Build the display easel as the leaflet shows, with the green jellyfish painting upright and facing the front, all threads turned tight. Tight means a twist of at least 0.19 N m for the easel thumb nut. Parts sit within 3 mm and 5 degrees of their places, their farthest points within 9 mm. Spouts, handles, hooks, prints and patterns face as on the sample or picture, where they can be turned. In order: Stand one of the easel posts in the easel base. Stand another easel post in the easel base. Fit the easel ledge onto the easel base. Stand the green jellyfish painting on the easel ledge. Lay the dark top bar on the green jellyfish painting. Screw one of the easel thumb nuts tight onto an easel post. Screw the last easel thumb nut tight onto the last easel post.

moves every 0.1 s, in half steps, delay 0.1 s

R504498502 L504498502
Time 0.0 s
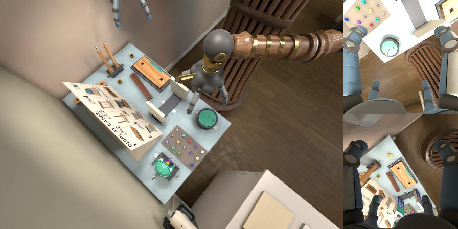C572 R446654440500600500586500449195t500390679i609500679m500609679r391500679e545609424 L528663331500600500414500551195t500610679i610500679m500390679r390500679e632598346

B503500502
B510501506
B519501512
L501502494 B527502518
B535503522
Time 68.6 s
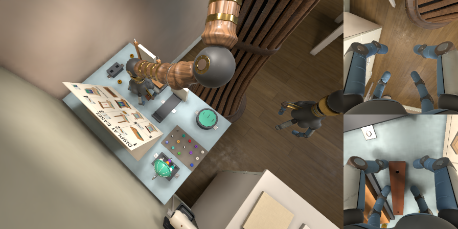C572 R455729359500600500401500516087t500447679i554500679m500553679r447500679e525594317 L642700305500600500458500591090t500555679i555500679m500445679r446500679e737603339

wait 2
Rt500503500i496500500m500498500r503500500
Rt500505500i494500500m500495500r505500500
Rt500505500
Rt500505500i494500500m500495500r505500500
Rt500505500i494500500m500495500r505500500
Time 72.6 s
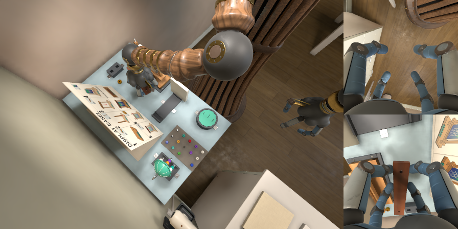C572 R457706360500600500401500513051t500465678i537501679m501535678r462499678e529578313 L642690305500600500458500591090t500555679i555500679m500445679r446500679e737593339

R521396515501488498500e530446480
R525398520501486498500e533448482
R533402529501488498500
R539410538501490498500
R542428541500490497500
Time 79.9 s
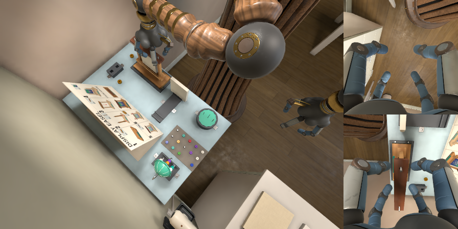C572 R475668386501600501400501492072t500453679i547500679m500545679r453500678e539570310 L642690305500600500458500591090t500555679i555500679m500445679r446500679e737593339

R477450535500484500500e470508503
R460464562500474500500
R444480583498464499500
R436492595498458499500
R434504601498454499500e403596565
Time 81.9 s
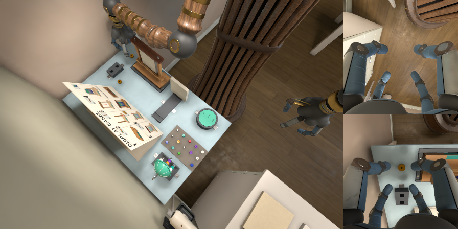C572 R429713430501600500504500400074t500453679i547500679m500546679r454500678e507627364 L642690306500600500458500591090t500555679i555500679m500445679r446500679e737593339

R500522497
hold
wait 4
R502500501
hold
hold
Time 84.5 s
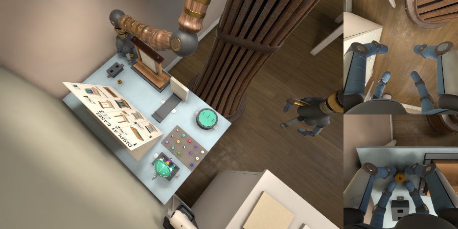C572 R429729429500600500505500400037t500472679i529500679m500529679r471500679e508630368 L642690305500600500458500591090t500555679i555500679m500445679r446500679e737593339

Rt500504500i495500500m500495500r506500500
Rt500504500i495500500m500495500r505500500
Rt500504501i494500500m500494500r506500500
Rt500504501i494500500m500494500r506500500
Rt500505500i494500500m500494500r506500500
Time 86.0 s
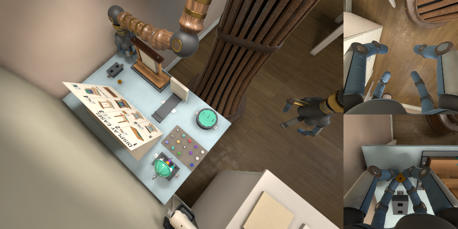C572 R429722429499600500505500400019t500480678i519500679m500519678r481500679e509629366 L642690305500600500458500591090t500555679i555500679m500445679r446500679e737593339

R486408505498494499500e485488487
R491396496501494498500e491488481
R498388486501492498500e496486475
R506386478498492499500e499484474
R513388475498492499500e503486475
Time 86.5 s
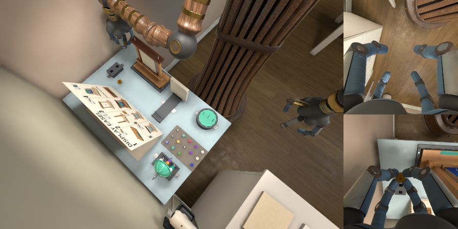C572 R427696428500600500510501401019t500480678i519500679m500519678r481500679e507626361 L642690306500600500458500591090t500555679i555500679m500445679r446500679e737593339

R522390469500490500500e510486473
R531396464500490497500e516488472
R546408454500488497500e532488469
R560424445500488497500e551488463
R571446436498490499500e572486459
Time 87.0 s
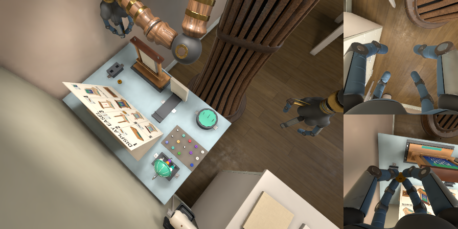C572 R434667418499600501519501402019t500480678i519500679m500519678r481500679e512622354 L642690305500600500458500591090t500555679i555500679m500445679r446500679e737593339

R581466430498490499500e590482454
R586482426500490497500e603476454
R586492426501490496500e611470457
R584498425500490497500e614460462
R583500424498492496500e620454464
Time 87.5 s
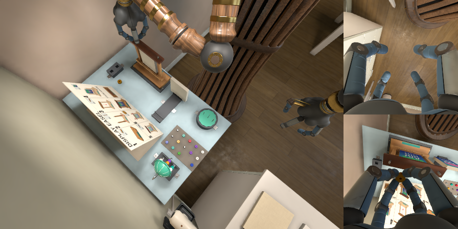C572 R455658399499600501528501404019t500480678i519500679m500519678r481500679e538616341 L642690305500600500458500591090t500555679i555500679m500445679r446500679e737593339

R579502429500494497500e616450473
R569502439500494497500m499486493r515499492e605452482
R553500454e579462490
R535500469500498497500e554472494
R516502485e528484496
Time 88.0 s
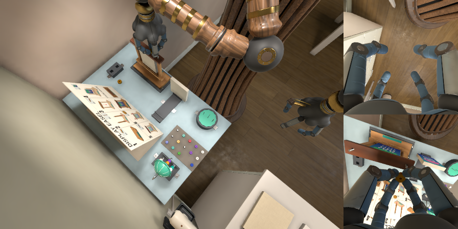C572 R475658380499600500534500406019t500480678i519500678m500519679r481500679e567604335 L642690305500600500458500591090t500555679i555500679m500445679r446500679e737593339

hold
hold
hold
hold
hold
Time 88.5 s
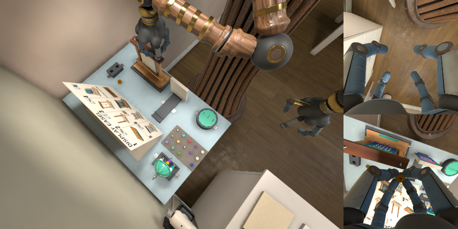C572 R478658378500600500534500406019t500480678i519500678m500519679r481500679e570602335 L642690305500600500458500591090t500555679i555500679m500445679r446500679e737593339

R505510511
R509522519
R507526520
R505522516
R502520511
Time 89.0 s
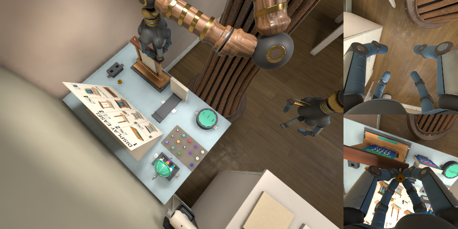C572 R479662381500600500534500406019t500480678i519500678m500519679r481500679e571603336 L642690305500600500458500591090t500555679i555500679m500445679r446500679e737593339

R499518504
R499516502
R499512502
hold
R500502503
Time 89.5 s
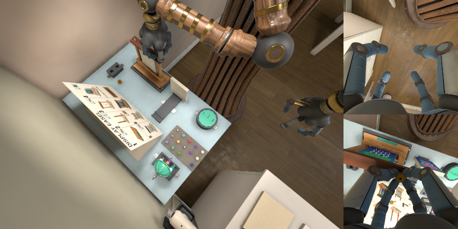C572 R480667382500600500534500406019t500480678i519500678m500519679r481500679e572604337 L642690305500600500458500591090t500555679i555500679m500445679r446500679e737593339

hold
hold
R499504504500504500500
R499508504500512500500
R499508504500528500500t500508496i486501493m499487493
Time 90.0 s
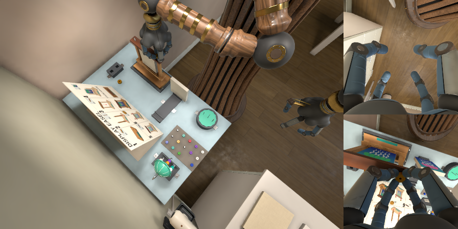C572 R480667382500600500532500405019t500480678i519500678m500519679r481500679e573603337 L642690305500600500458500591090t500555679i555500679m500445679r446500679e737593339

R499508504500544500500e481460459
R499506502500572500500e466438438
R499502502500596500500
R499502502500606500500e441408425
R498502503500608500500
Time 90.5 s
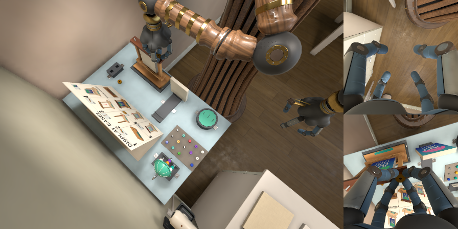C572 R480668382500600500469500405019t500480678i519500679m500519679r481500679e565591324 L642690305500600500458500591090t500555679i555500679m500445679r446500679e737593339

R498502503500608500500e429402438
R498502503501608498500
R498502503501608498500
R499502502500608500500e417402464
R499502502500608500500
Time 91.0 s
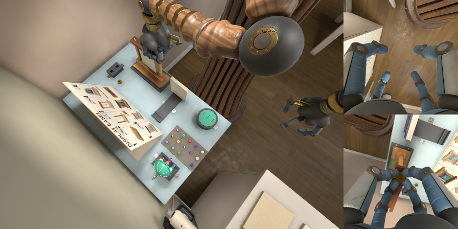C572 R480669382500600500403500477019t500479678i519500679m500519679r481500679e544566309 L642690305500600500458500591090t500555679i555500679m500445679r446500679e737593339

R498502503500608500500e410406481
R498502503501606498500
R498502503501606498500e400410501
R498502503500608500500
R499502504500608500500e396418521
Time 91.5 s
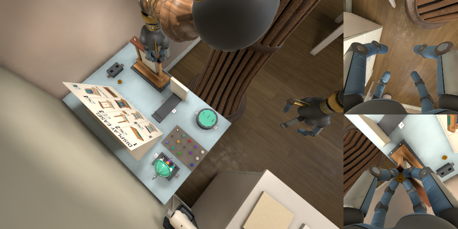C572 R479669382500600500430500571019t500479678i519500679m500519679r481500679e518541305 L642690305500600500458500591090t500555679i555500679m500445679r446500679e737593339

R500500503500602500500e423438521
R500502503500596500500e467474511
R500500503500594500500e496494502
R500502503500592500500e501498498
R500502503500592500500e504500498
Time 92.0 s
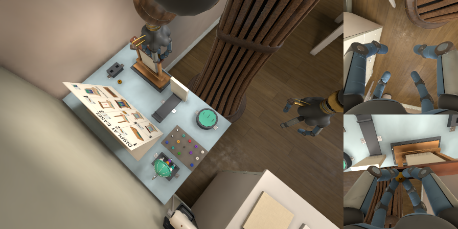C572 R479669382500600500517500599019t500479678i520500679m500518679r481500679e502529309 L642690305500600500458500591090t500555679i555500679m500445679r446500679e737593339

R499502504500594500500e503502500
R499502504500594500500e502502501
R499502504500594500500e502502501
R499500504500592500500e504498498
R499500502500592500500e506500499
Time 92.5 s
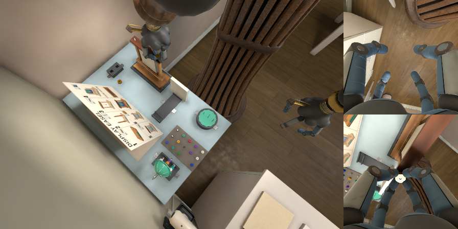C572 R480669382500600500587500549019t500479678i520500679m500519679r481500679e502529309 L642690305500600500458500591090t500555679i555500679m500445679r446500679e737594339

R499502502500594500500e506502499
R500500503500594500500e503498500
R500502503500594500500e502502501
R499502502500594500500e506502499
R499500502500592500500e506500499
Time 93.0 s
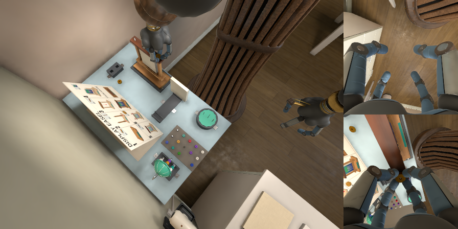C572 R480669382500600500593500463019t500479678i520500679m500519679r481500679e502529309 L642690305500600500458500591090t500555679i555500679m500445679r446500679e737593339

R499500502500588500500e504502501
R500502503500558500500e503500500
R499502504500522500500
hold
Rm499488493r514499492
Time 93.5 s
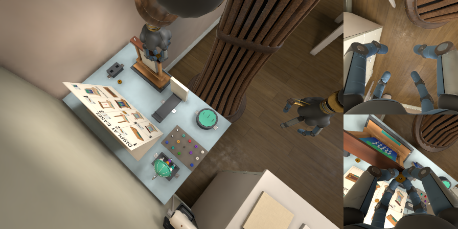C572 R480669382500600500561500421019t500479678i520500679m500519679r481500679e503529308 L642690305500600500458500591090t500555679i555500679m500445679r446500679e737593339

Rt500506497i489501494m499490495r511499494
R499500502498496499500t500502499i496500498m500496498r504500498
R499500502498490499500t500499500i501500500m500501500r499500500
R498502503500482500500t500499500i501500500r499500500
R498502503500472500500t500498500i502500500m500502500r499500500
R500502503500442500500t500498500i502500500m500502500r498500500
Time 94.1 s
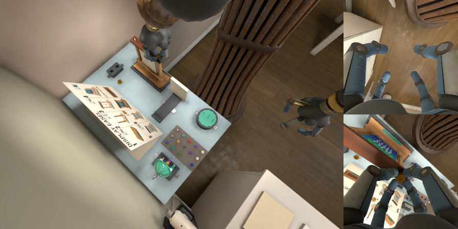C572 R480669382500600500569500427023t500478679i521500679m500520679r479499679e504530308 L642690305500600500458500591090t500555679i555500679m500445679r446500679e737593339

R500500503500408500500t500496500i503499500m500503500r497501500e597570482
R500500503500394500500t500497500i503499500m501503500r497501500
R500500503499392502500t500499500
R498502503497390500500i502500500m500503500r498500500
R498502503498390499500e600594516
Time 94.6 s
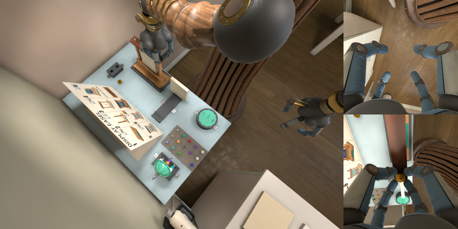C572 R480669382500600500600500507030t500474679i525500679m501524679r476500679e527548305 L642690305500600500458500591090t500555679i555500679m500445679r446500679e737593339

R498502503500392500500
R498500503499392502500
R498500503497392500500
R499502504498392499500e578596552
R499502504498392499500
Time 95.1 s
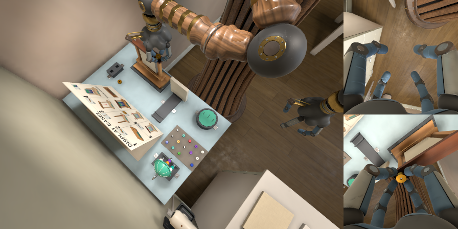C572 R480669382500600501544500590032t500475679i526500679m500526679r475500679e552574313 L642690305500600500458500591090t500555679i555500679m500445679r446500679e737593339

R498500503498392499500
R498500503498392499500e562592577
R498502503498392499500
R498502503498392499500
R498502503497392500500e539582595
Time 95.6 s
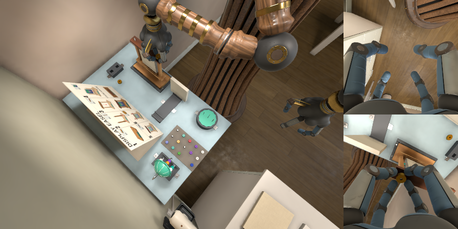C572 R480669382500600501445499583032t500475679i526500679m500526679r475500679e571599333 L642690305500600500458500591090t500555679i555500679m500445679r446500679e737593339

R500500503498390499500
R499500504498390499500e522572605
R498500503498392499500
R498502503498392499500e505560602
R499502502500392497500
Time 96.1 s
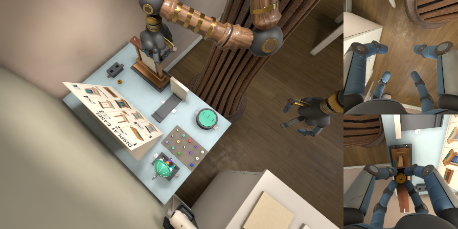C572 R480669382499600500400499494032t500475679i526500679m500526679r474500679e579620360 L642690305500600500458500591090t500555679i555500679m500445679r446500679e737593339

R498500503500392497500e494548597
R498500503498392499500
R499502504498392499500e488534585
R500500503498398499500e487526565
R499500502498404499500e492512531
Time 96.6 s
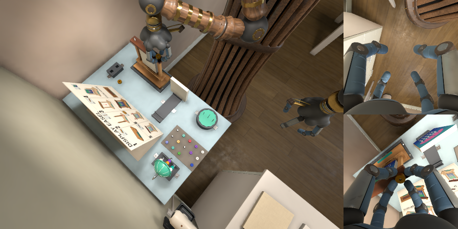C572 R480669382500600500463500407032t500475679i526500679m500526679r474500679e577633389 L642690305500600500458500591090t500555679i555500679m500445679r446500679e737594339

R499500502501406498500e495502506
R499500502500406500500e498500499
R498500503500420500500e501500498
R499500504500456500500
hold
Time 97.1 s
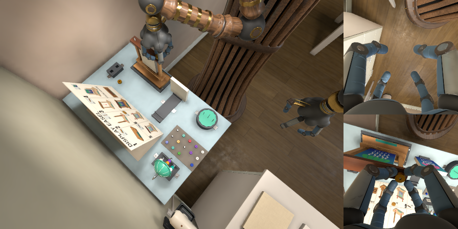C572 R480669382500600500533500406032t500475679i526500679m500526679r474500679e577634390 L642690305500600500458500591090t500555679i555500679m500445679r446500679e737593339

hold
R498500503
hold
hold
R498500503
hold
R498500503
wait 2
R498502503500504500500t500504500i495500500m500495500r505500500e503494485
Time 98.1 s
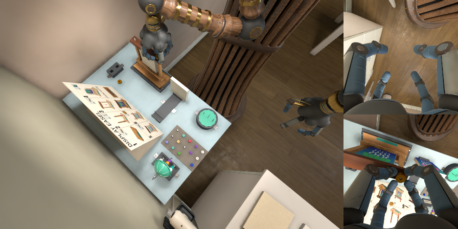C572 R480669382500600500534500406032t500475679i526500679m500526679r474500679e577634391 L642690305500600500458500591090t500555679i555500679m500445679r446500679e737593339

R498502503500510500500e506490472
R500500503500516500500t500505500i494500500m500495500r506500500e508486459
R500500503500526500500t500505500i499500499m500494499r506500499e511478441
R499500502500540500500t500501499i497501498m500497498r503500498e509470427
R499500502500552500500t500504497i491501495m500492495r508500495
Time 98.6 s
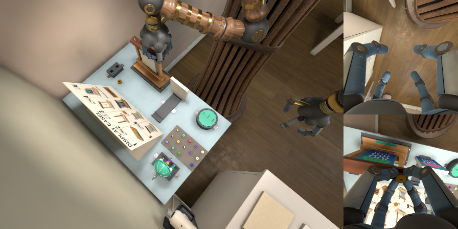C572 R480669382500600500522500402024t500479679i522499680m500522680r479500680e578631382 L642690305500600500458500591090t500555679i555500679m500445679r446500679e737593339

R499500502500556500500t500507495i486501493m499488493r512499493
R499498502500564500500t500509495i485501492m499486493r513499493
R499498504500584500500
R499498504500600500500i486501493
R499498502502608501500
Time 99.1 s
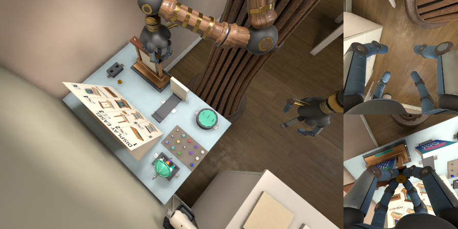C572 R480669382501600500462500408022t500479678i521499679m500521678r480500678e578622362 L642690305500600500458500591090t500555679i555500679m500445679r446500679e737593339

R499498502502610501500
R499498502500608500500
R498498503500608500500
R498498503502608501500e462416413
R499498504502606501500e465426433
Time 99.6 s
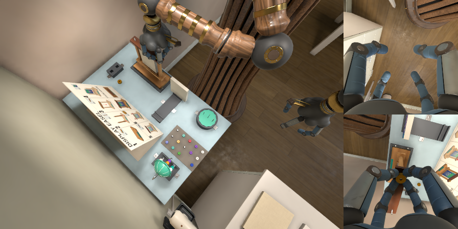C572 R479669382500600499401500485022t500479678i521499679m500520678r480500678e570601334 L642690305500600500458500591090t500555679i555500679m500445679r446500679e737593339

R500498503500596500500m501488494e467436446
R500498503500588500500
R500498503501590498500
R499498502501600498500
R499498502502606501500
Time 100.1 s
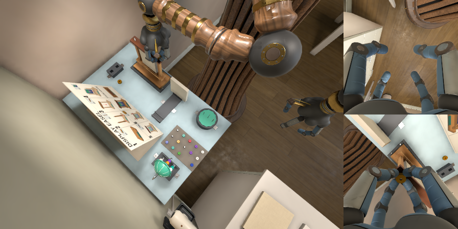C572 R480669382500600499429501570022t500479678i521499679m500520678r480500678e557582317 L642690305500600500458500591090t500555679i555500679m500445679r446500679e737593339

R498498503502608501500
R499498504500610500500
R500498503500610500500
R500498503501608498500
R499498502501608498500
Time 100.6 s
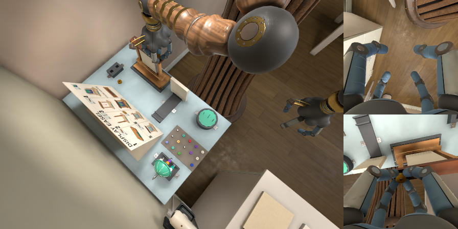C572 R479670382500600499524501597022t500479678i521499679m500520678r480500678e534557306 L642690305500600500458500591090t500555679i555500679m500445679r446500679e737593339

R499498502500608500500
R499498502500608500500
R499498504501606498500
R498498503501600498500e425436517
R499496502500594500500e466464510
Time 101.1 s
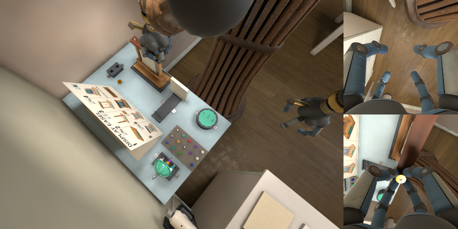C572 R479670382500600500596500529022t500479678i521499679m500520678r480500678e506534307 L642690305500600500458500591090t500555679i555500679m500445679r446500679e737593339

R500496503500594500500e492484501
R502498504500594500500e504498498
R500498503500594500500e503498500
R500498503500594500500e500494500
R499496502500566500500e502494501
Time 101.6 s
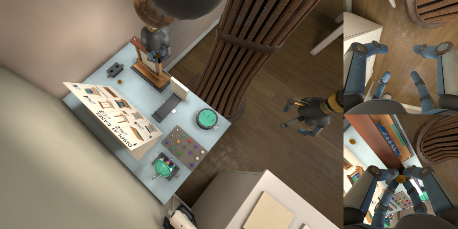C572 R479670382500600500582500443022t500479678i521499679m500521678r480500678e502530309 L642690305500600500458500591090t500555679i555500679m500445679r446500679e737593339

R499498502500528500500
hold
hold
hold
hold
R499496504
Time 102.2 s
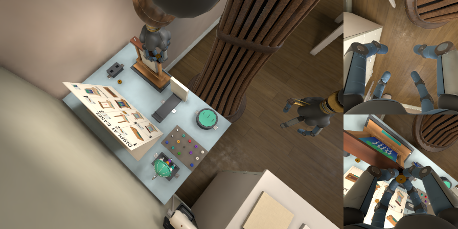C572 R479670382500600500562500421022t500479678i521499679m500521678r480500678e501530309 L642690305500600500458500591090t500555679i555500679m500445679r446500679e737593339

hold
R500496503
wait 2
R500496503500496500500t500507496i488500494r511500494
R500496503500492500500t500503499i494500498m500495498r505500498
R500496503500484500500t500499500i501500500m500501500r499500500e519510491
R499496504500470500500
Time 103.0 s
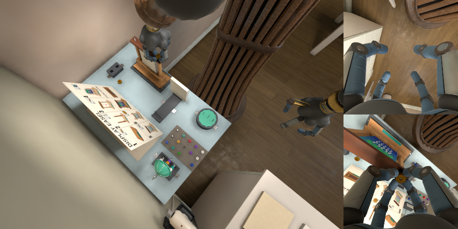C572 R479669382500600500565500424023t500479678i522500679m500521679r480499679e503530309 L642690305500600500458500591090t500555679i555500679m500445679r446500679e737593339

R500496503500438500500t500498499i502500499m501502499r499500499
R499498502500408500500t500498500i502500500m501502500r498500500
R500500503498394499500t500497500i503500500m500503500r496500500e605586488
R500500503498390499500i503500500m500504500r496500500
R498502503499390502500t500498500m500503500r497501500
